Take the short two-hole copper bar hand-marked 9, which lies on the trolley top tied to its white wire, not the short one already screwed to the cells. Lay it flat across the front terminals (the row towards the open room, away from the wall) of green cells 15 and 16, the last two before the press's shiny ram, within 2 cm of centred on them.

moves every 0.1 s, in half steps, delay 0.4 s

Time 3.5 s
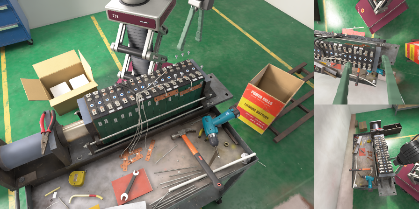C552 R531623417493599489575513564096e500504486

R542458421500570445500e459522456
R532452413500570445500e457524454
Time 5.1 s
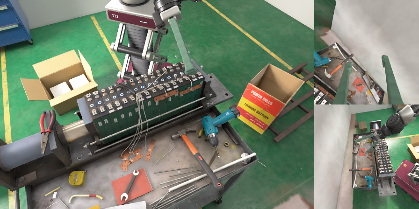C552 R519596351530561427471433432096e469510472

R429524512519548473500
R436526516517544474500
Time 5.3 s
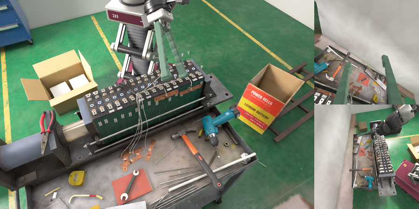C552 R508597347522563425448443437096e467510471

R446522522517540476500
R456520524518536478500
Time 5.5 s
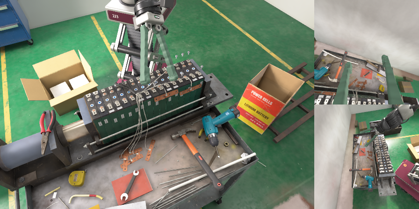C552 R499599347514566426429454446096e465511471

R464520524516532480500
R472520523515528482500
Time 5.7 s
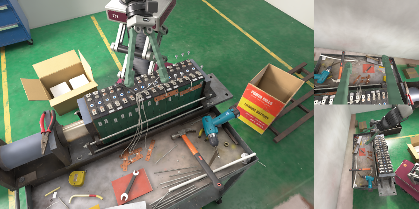C552 R491601348508570429417465457096e461511471

R479516523513524485500e474532473
R484512520511520485500e475532473
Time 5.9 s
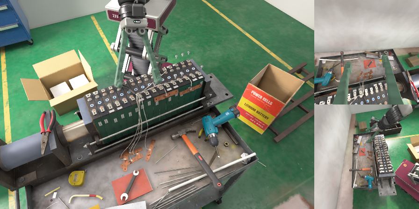C552 R485604350504574433408476468096e459512471

R487508517510514490500
R493506514507510492500
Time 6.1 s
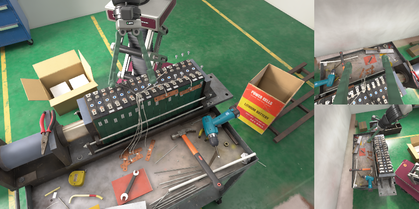C552 R481607353502578438403487480096e455513471

R494504512505508495500
hold
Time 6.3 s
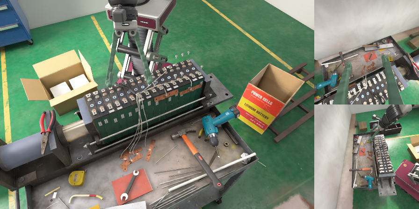C552 R479608354502580440401492486096e455513471

hold
hold
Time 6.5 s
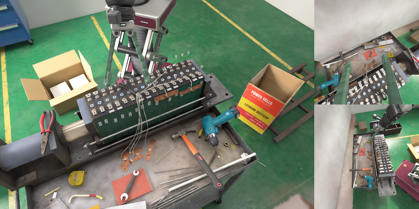C552 R478609356502582443401496490096e454513471

hold
hold
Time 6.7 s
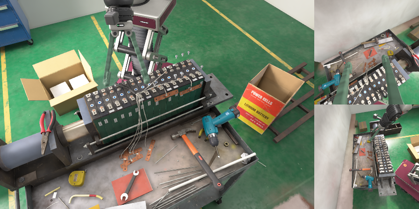C552 R477609356502583444400498493096e453513471

R503496505
R504496507
